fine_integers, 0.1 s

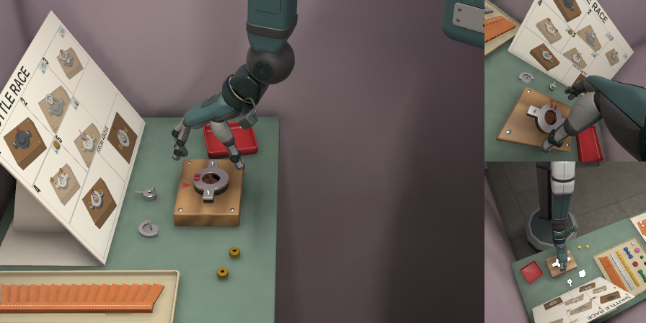R 538 190 92, 1 0 -100, 94 34 1, 96, tips 15 -12 123, 23 106 124, 6 99 126. Base. Camera -212 913 861, 54 -59 -60, -75 -65 -4
53812,18995,9171,17983,25705,73,9600,1492,-1174,12315,2322,10565,12432,604,9881,12613,0,0,0

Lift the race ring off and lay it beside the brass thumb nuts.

53796,18981,9188,17988,25692,66,9600,1498,-1179,12298,2385,10594,12442,650,10654,12542,2,0,0
